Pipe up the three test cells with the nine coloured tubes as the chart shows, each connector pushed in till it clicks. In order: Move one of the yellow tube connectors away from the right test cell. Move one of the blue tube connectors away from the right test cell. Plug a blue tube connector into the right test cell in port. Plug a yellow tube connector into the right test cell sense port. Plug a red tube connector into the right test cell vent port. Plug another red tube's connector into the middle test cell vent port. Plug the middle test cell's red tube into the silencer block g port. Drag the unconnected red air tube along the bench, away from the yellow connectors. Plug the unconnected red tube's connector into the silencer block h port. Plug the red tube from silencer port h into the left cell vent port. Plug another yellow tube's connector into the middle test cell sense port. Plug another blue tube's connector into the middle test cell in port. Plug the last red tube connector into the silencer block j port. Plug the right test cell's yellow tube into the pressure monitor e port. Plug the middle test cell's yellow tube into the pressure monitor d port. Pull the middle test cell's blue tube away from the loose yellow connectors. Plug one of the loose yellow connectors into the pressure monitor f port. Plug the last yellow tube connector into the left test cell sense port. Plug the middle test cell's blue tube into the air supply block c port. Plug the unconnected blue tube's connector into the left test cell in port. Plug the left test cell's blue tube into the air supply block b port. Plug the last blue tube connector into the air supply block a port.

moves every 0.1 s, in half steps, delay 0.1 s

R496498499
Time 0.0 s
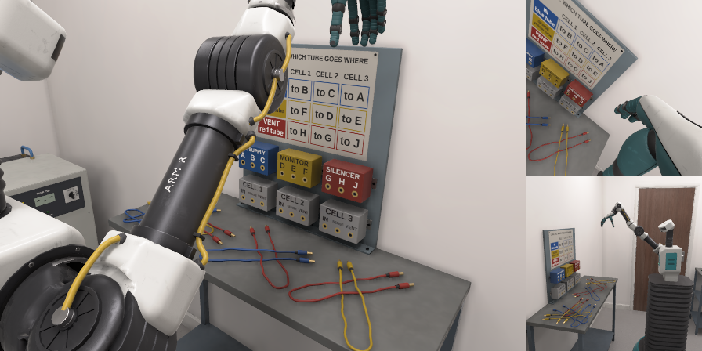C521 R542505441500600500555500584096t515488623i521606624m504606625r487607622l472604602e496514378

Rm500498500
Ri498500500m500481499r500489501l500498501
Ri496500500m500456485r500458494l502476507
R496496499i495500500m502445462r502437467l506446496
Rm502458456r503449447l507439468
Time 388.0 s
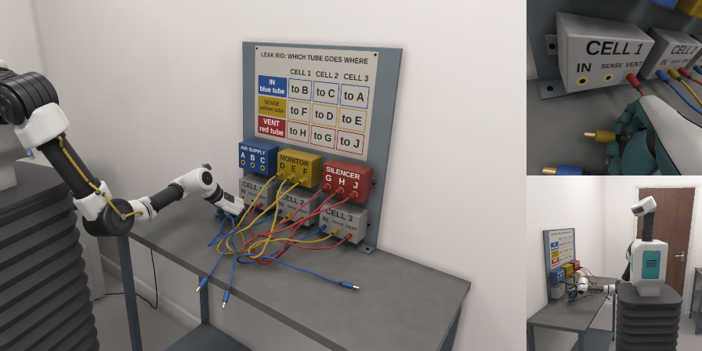C521 R479659554497595531600500509002t517534606i518558608m507544564r490542556l478541552e405614473

R498508500
hold
Rt501506497i501494497
Rt501507497i501493497
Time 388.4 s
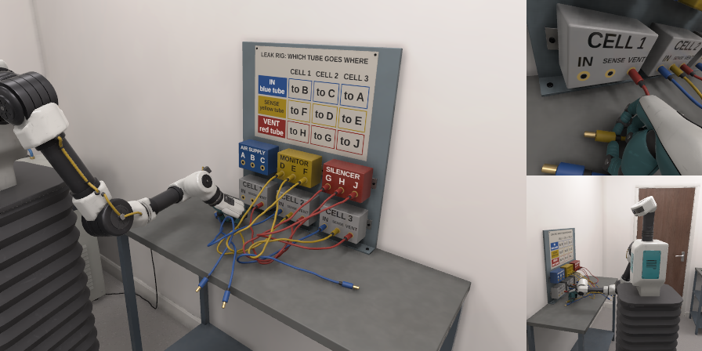C521 R478660555497595531600500509002t517534606i518558608m507544564r490542556l478541552e405614473

Rt501508496i502492496m500501499r500501499
Rt501509496
Rt501510495i502491495l500500499
Rt501509496i501492496m500500501r500500501l500501500
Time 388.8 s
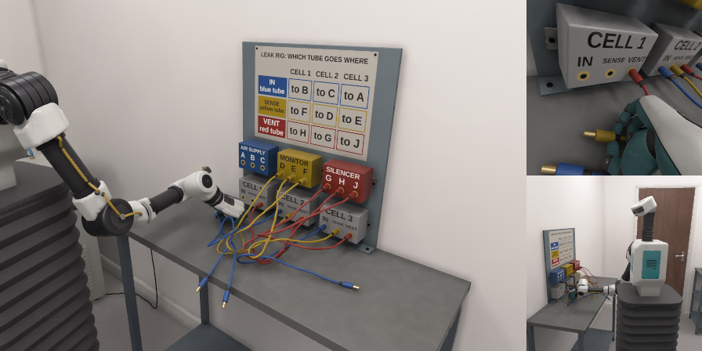C521 R479661555497595531600500509002t518534606i519557608m507545563r490543556l478541551e405614473

Rt500504498i500498498m500499505l500500502
Rt500498501i499504500m500497508r500499505l501498507
Rt500496501i499506500m500499507r500498506l501498505
Ri499505501m500500506l500499503
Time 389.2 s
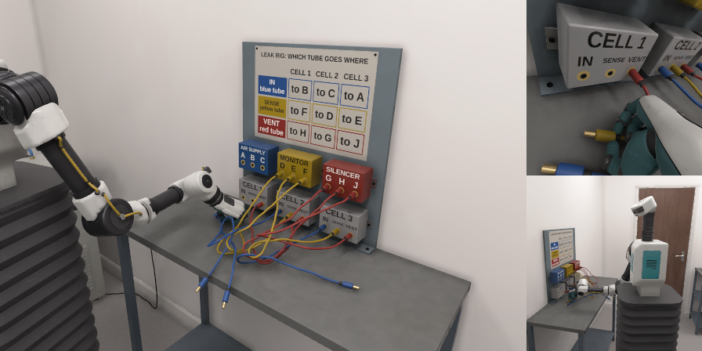C521 R479661555497595531600500509002t518534606i519560607m507543569r490542559l479540555e405614473

Rt500496501i499504501m500501504l500500502
R496502499500494500500t499497501i499503501r500500502
R497502496502484500500t499497501r500500502
R499502494504476501500r500500502l500500501
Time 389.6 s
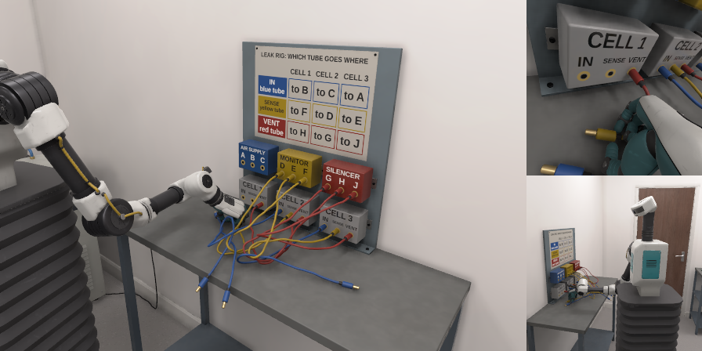C521 R478661555496595532599500512008t518531606i518564608m507544574r490541563l478540558e406614472

R501502494504474501500r500500502
R499502496504478501500t499501500i500499500r500499502l501499501
Rt500504499i501496499m500500498r500500499l501500499
R498502498500496500500t500507498i501493498m500500497r500500497l501500497
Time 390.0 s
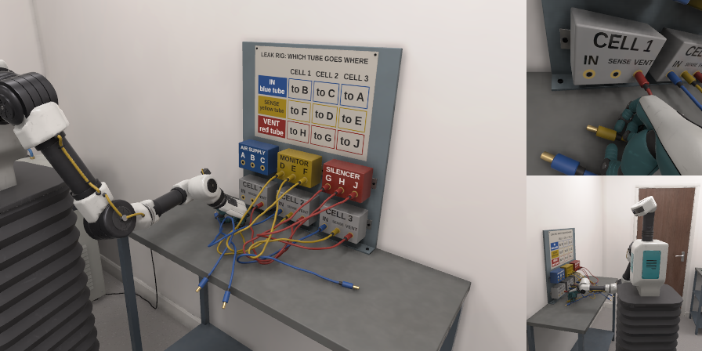C521 R479660554491594534596500527008t518530606i518564608m507544574r490540566l479539559e409613468

Ri501494498m500500497
Rt500503499i500497499m500500497r500500497l501500498
Rt499498501i499502501m500500497r500500497l500500498
Rm500500497r500501498l500501498
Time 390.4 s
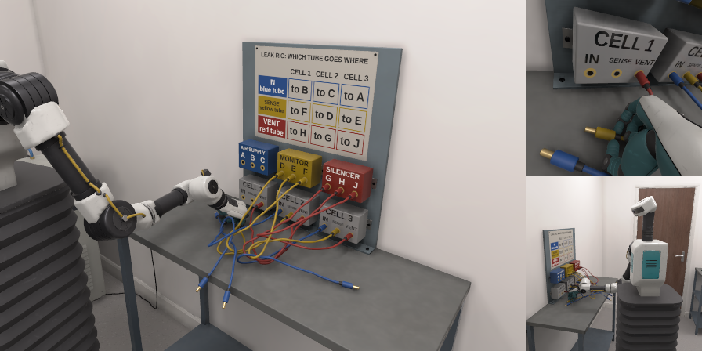C521 R479661554491594533596500528002t518535605i518559606m507544570r490541562l479540556e409613468

R498500498500498500500m500500501r500500501l500500501
R499500496498492500500i500501501m500500503r500500503
R501500494498490502500
R501500496500492502500t500499501m500500503r500500502l500500502
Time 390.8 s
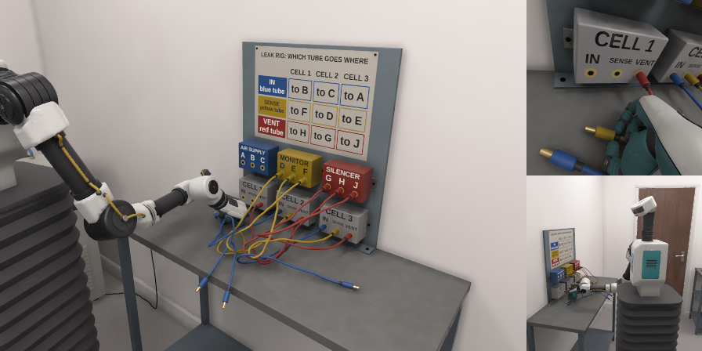C521 R479661554490594533595500531004t518533605i518561607m507544570r490541563l479540556e410613467

hold
hold
Rr500500501l500500501
Rt500502500i500498500
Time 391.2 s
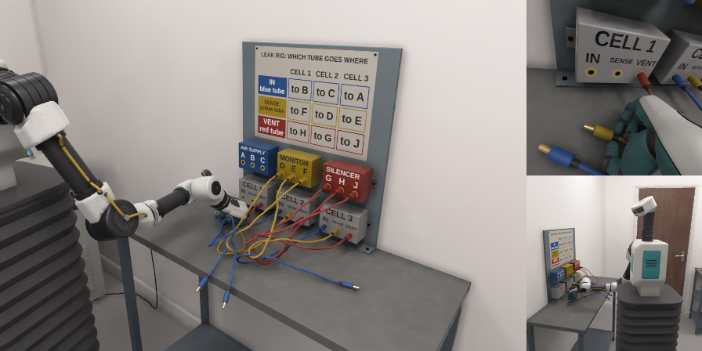C521 R479661553488594533594500533004t518533605i518560607m507544573r490541564l479540558e411613466

Rt500506498i501495498m500500498r500500498l500500498
Rt500509496i501492496m500500497
R498500498t500508497i501493497r500500497
Rm500500497r500500497l501501498
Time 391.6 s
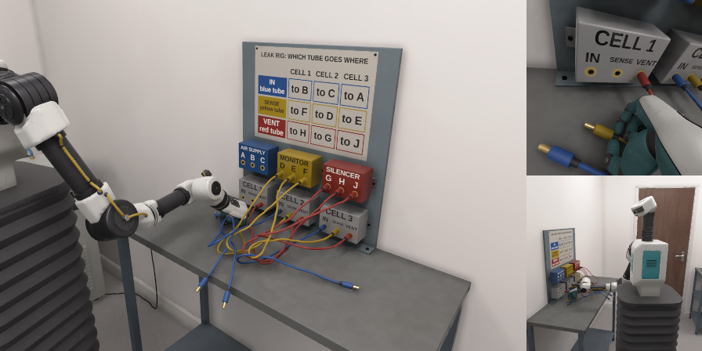C521 R479661553488594533594501533000t518536604i519558606m507544570r491541563l478540556e411613466

Rm500500497l501501498
Rt500507497i501494498m500500497r499500497l501501498
Ri501493497m500500497r499500497l500500498
hold
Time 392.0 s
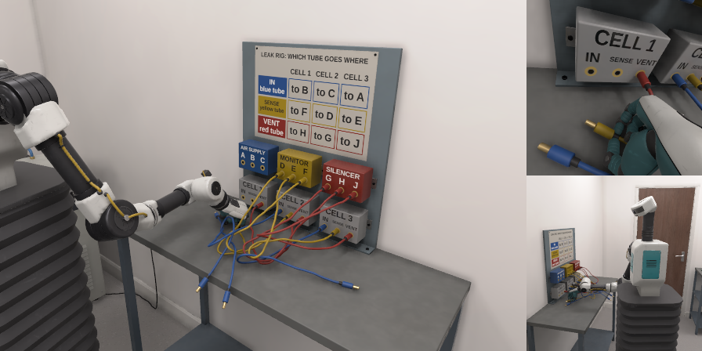C521 R479661553488594533594500533000t518538605i519557606m507544567r490541559l479541554e411613466

Rt500507497m500500497r500501498l500500498
R498496500
R498490500
R500484500i501493497m500501499r500501499l500501499
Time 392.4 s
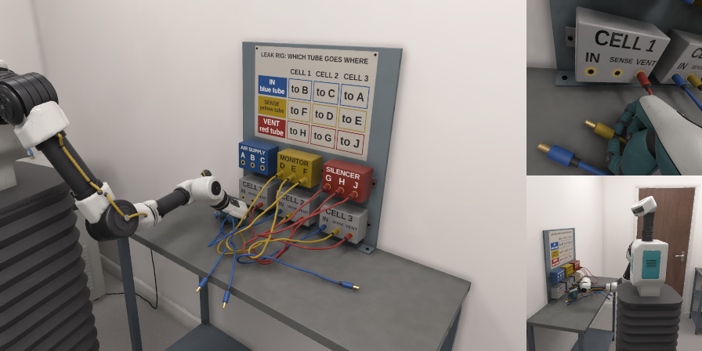C521 R479660553488594533594501533000t518538605i519557606m507544564r490541557l478541552e411613466

R500480500t501504498i501495498
R498486500t500502499i500497499r500501499
R496492501
Rt500503499
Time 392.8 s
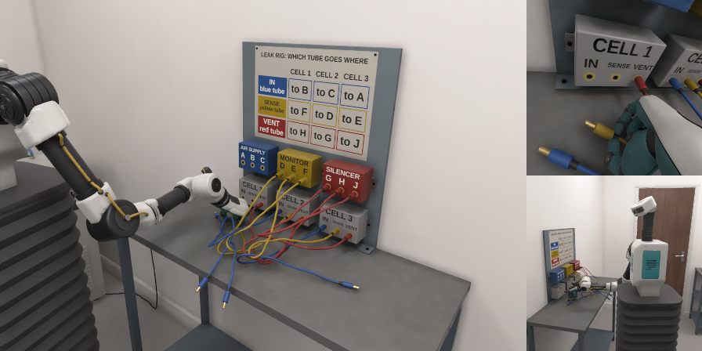C521 R479658553488594533594501533000t518537606i519557607m507545563r490542556l478542551e411612465

hold
R498496500
R496480501500504500500
R496456501502510498500
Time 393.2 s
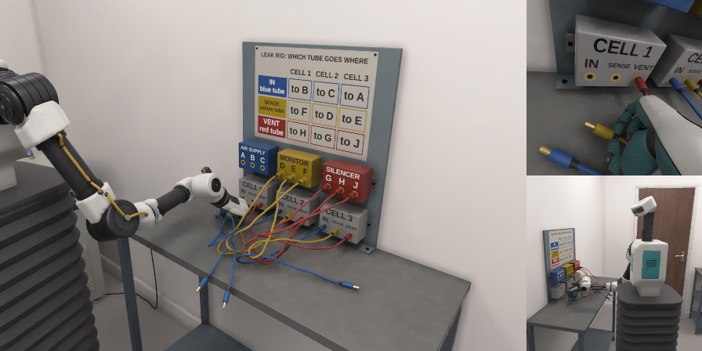C521 R479657553488594533595501533000t518537606i519557607m507545563r490542556l478542551e411612465

R492456503506520497500
R488472504508530499500
R486490504510536499500t501504498i501496498
R488494504512538498500i501497499
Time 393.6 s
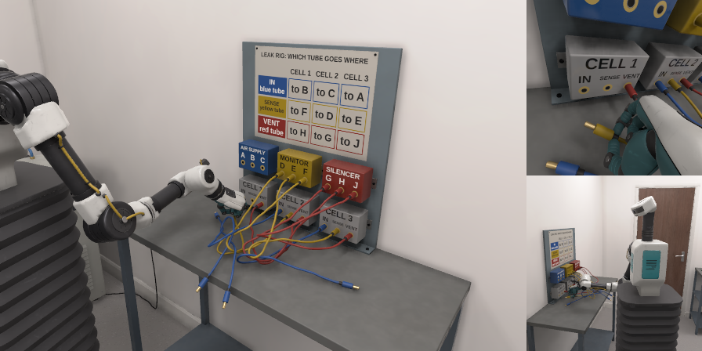C521 R478651554496592539599498514000t518537606i519557607m507545563r490542556l478542551e407614466

R490494501512538498500t500503499
R494492501510538499500
R496492499510538499500
R498490498512540496500
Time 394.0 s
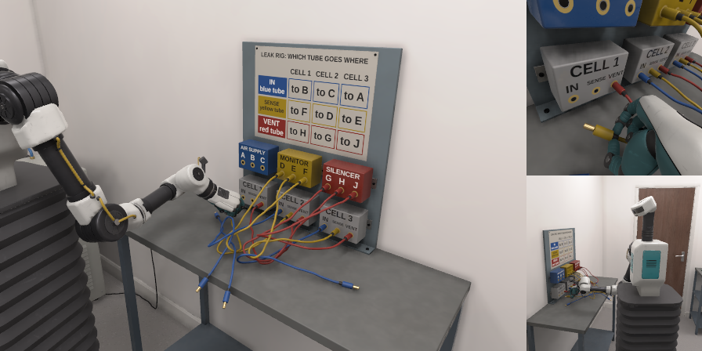C521 R477650554509589546599497487000t517537606i519557607m507545563r490542556l478542551e402616470

R499488496512538496500
R501486496512538496500
R507486495512538496500
R512488496512538498500
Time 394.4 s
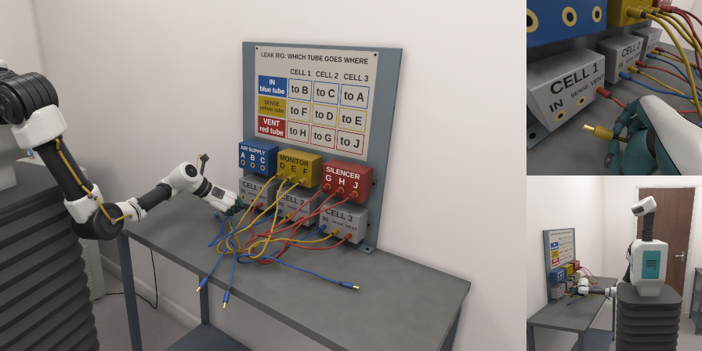C521 R479648553524584549592497460000t517537606i519557607m507545563r490542556l478542551e398617475

R516492498510538499500
R516498500510536499500
R515516508508526499500
R516532516504514497500
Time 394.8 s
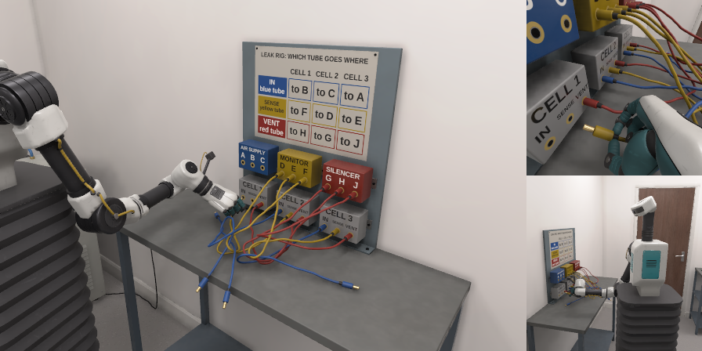C521 R483649554536581547580500440000t517537606i519557607m507545563r490542556l478542551e398615481

R512530514502506498500
Rt501504498i500496498
Rt501505498
R496496499t501504498
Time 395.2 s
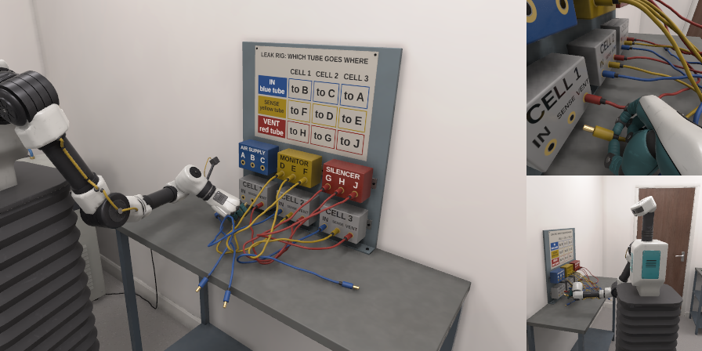C521 R485653556538580547578500437000t517537606i519557607m507545563r490542556l478542551e399614485

hold
hold
R503498508503508504500
R510498515507516505500
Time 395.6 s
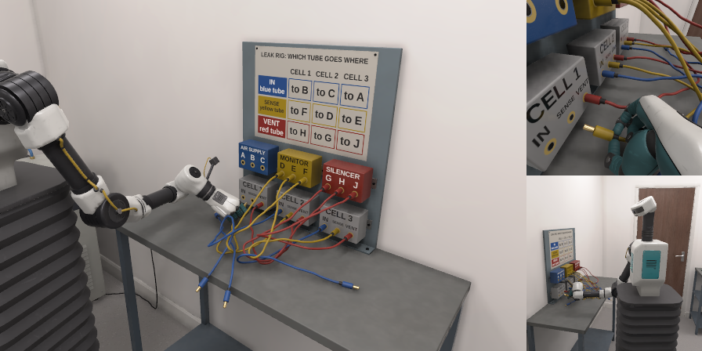C521 R485653556538580547577501436000t517537606i519557607m507545563r490542556l478542551e399614485

R512498516509520505500
R508498513506518503500
R503496508
hold
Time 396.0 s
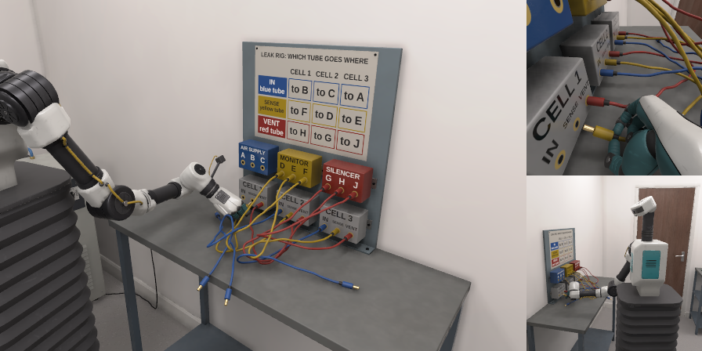C521 R487653559541579546569506428000t517537606i519557607m507545563r490542556l478542551e401611492

R498496498
hold
hold
R503496504
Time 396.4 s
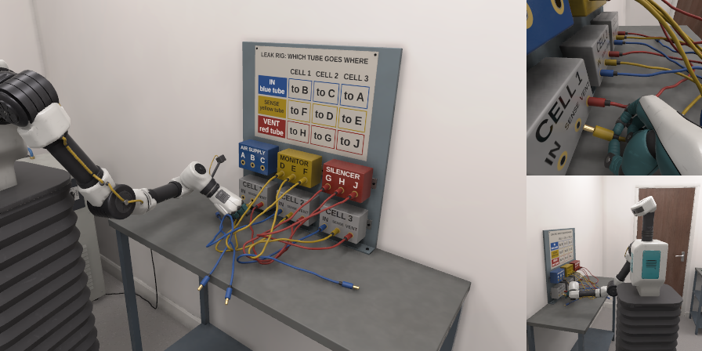C521 R487653559541579546569506428000t517537606i519557607m507545563r490542556l478542551e401611492

R505496507
R505494509
R503494508
R501488506493502505500
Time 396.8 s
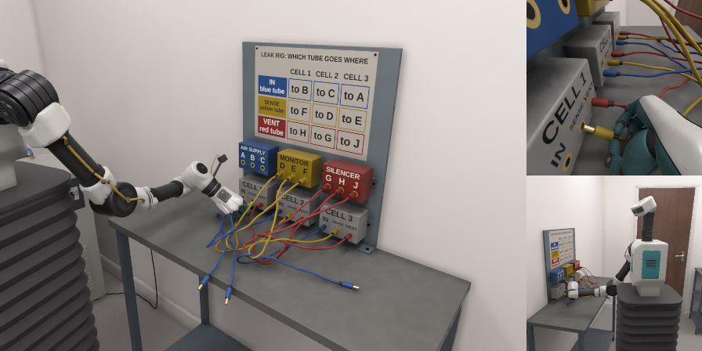C521 R489653560541579546569506428000t516537606i519557607m507545563r490542556l478542551e402610494

R499482506486502512500t502505498
R499476504478500519500i501495498
R496480501475500522500
R498478500485500510500
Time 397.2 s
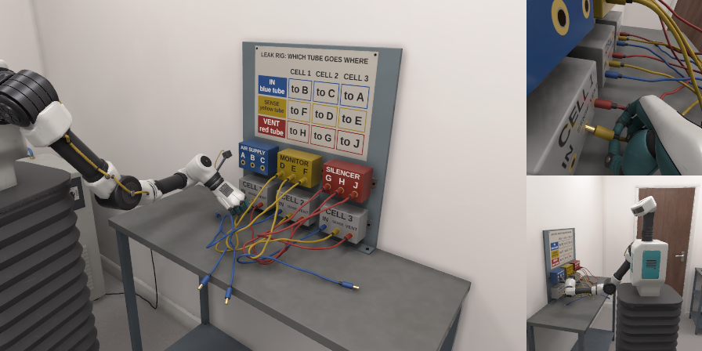C521 R488651560532588534568504427000t516537606i519557607m507545563r490542556l478542551e405606500

R498482500500500498500t502506497i501494497r500501500
R500484502509500491500t502507496i501493496
R500486502511500490500t502509496i501492496
R500488502509500493500t503509495
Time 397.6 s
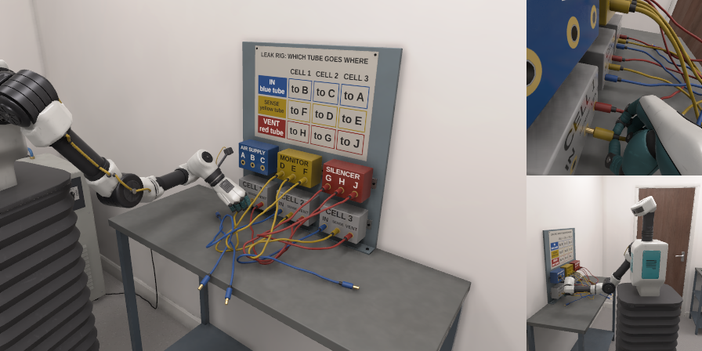C521 R488649560534587536568504427000t516537606i519557607m507545563r490543556l478542551e404607499

Ri502491496
Rt503509495
hold
hold
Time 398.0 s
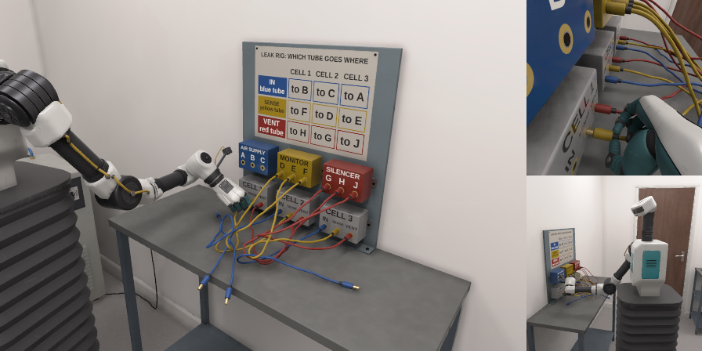C521 R489648560535586538568504427000t516538606i519557608m507545563r490543556l478542551e404607498

R503492508
R506490513
R506488517
R506490517
